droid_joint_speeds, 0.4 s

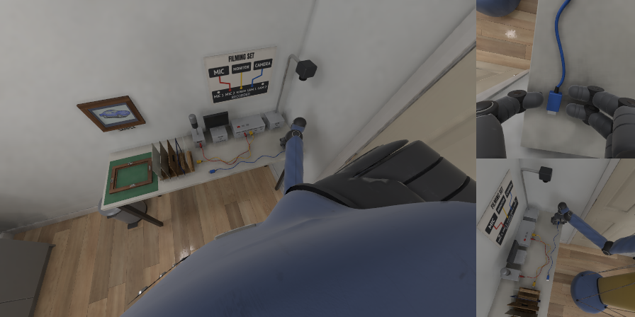R joints 4 8 38 96 16 -104 -50, 531 -673 9, 0 0 -100, 100 -6 0, 34, tips 0 -29 159, 15 27 160, -15 27 160. Torso joints 928. Base. Camera 116 -42 931, 48 -26 -84, -48 -87 0

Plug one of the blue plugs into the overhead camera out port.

[0.00, -0.01, 0.01, -0.04, 0.00, 0.04, -0.01, 0.78, 0.000, 0.000, 0.000, 0.000, 0.000, 0.000, 0.000, 0.000, 0.000, 0.000, 0.000, 0.000, 0.000]
